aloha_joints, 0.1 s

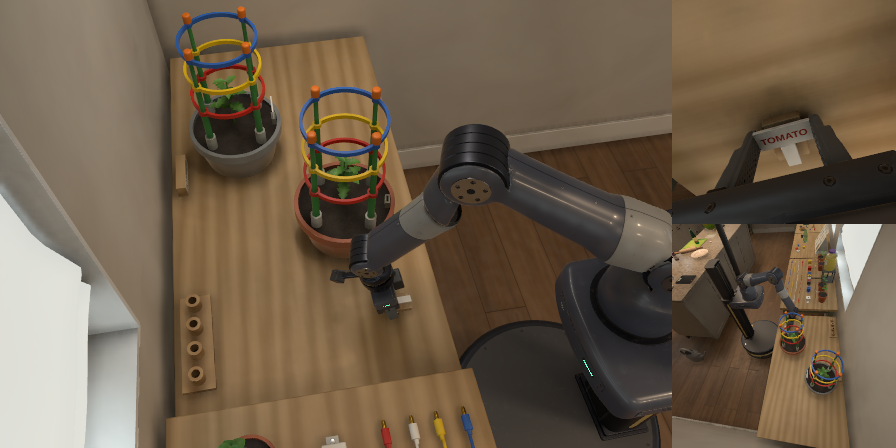R joints 23 75 75 -8 44 163, 456 -189 21, -25 0 -97, 1 -100 0, 55. Torso joints 582. Base. Camera 667 379 1213, -9 -55 -83, -98 18 -1
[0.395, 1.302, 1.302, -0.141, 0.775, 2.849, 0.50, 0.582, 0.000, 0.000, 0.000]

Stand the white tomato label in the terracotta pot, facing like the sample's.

[0.395, 1.253, 1.329, -0.138, 0.800, 2.845, 0.41, 0.582, 0.000, 0.000, 0.000]
